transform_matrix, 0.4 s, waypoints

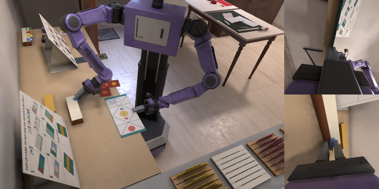R 435 -333 848, 55 -61 -57, 38 -43 82, 20. L 379 6 801, 66 -75 0, 0 0 100, 1. Base. Camera 1204 221 1726, -72 -16 -68, -29 95 8
right matrix: 0.742 0.381 0.551 0.435 0.670 -0.427 -0.607 -0.333 0.004 0.820 -0.573 0.848; gripper: 0.020
left matrix: 0.750 -0.001 0.661 0.379 0.661 0.001 -0.750 0.006 0.000 1.000 0.002 0.801; gripper: 0.001
base: 0.000 0.000 0.000

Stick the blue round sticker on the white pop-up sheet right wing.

right matrix: 0.741 0.382 0.552 0.438 0.671 -0.428 -0.605 -0.336 0.005 0.819 -0.573 0.862
left matrix: 0.750 0.000 0.661 0.379 0.661 0.001 -0.750 0.006 -0.001 1.000 0.001 0.801; gripper: 0.000
